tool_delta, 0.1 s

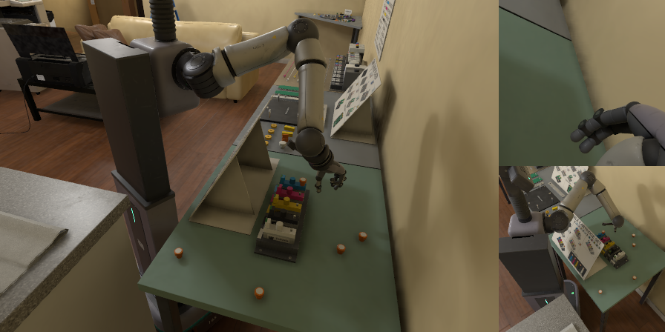R 238 538 697, -1 100 1, 92 1 39, 41, tips 12 12 104, 20 66 105, 5 66 105, -8 33 55. Base. Camera 1465, 1 56 83, 100 -2 0

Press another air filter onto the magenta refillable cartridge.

R423528521500498523499t500500500i500500500m500500500r500500500 B500500500
